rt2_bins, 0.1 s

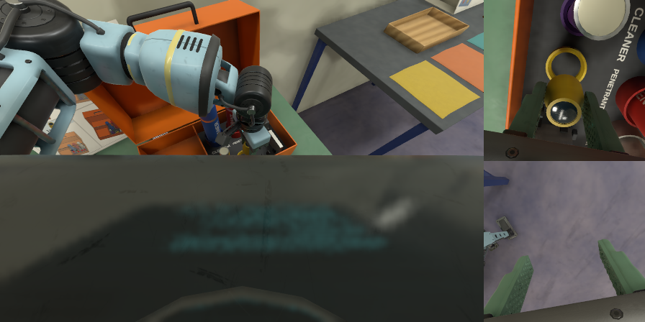R 28 -671 225, 0 -1 -100, -29 -96 1, 71. L 366 -21 89, 0 1 -100, 88 47 1, 39. Base. Head 0 66. Camera 124 0 524, 41 0 -91, 0 -100 0

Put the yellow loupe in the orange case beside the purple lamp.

0 128 128 128 128 128 128 91 127 130 120 128 128 128 179 128 128 128 128 128
